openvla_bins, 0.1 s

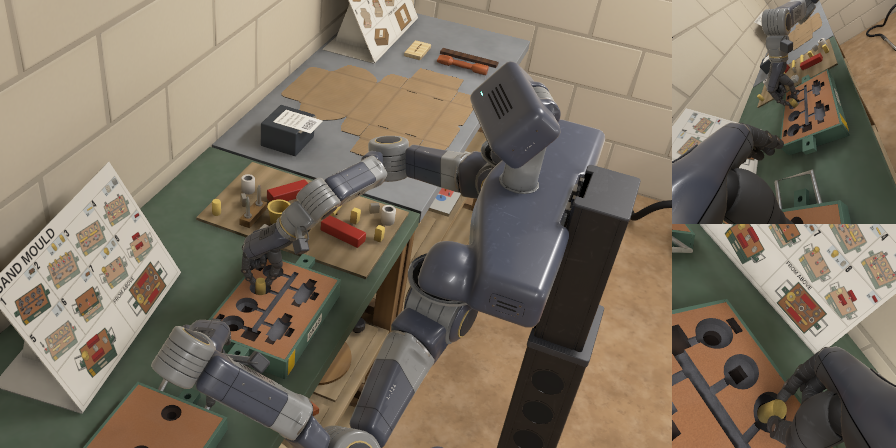R -158 117 1747, -5 78 62, -100 -5 -1, 7, tips 15 32 124, 16 64 125, 7 45 62, -10 43 56, -22 41 51. L -198 241 1373, -5 67 74, -8 74 -67, 96, tips 15 12 123, 21 -106 124, 4 -106 125, -13 -107 122, -28 -104 102. Base. Camera 2109, 7 -79 -61

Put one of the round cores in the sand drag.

128 130 129 128 128 128 0 130 128 128 128 128 128 128 128 128 128 128 128 128 128 128 128 128 128 128 128 128 255 128 128 128 128 128 128 128 128 128 128 128 128 128 128 128 128 128 128
